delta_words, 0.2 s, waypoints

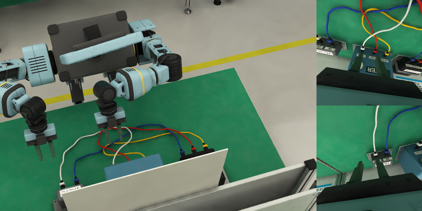R -406 1551 838, 14 88 -45, 96 0 29, 36. L -151 1551 916, 15 88 -45, 95 0 31, 36. Base. Camera 1712, 1 82 57, 100 -1 0

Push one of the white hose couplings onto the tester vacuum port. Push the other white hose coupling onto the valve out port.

R left 4 up 4 away 5 tipaway 0 L right 1 up 4 away 7 tipaway 0 B501500501
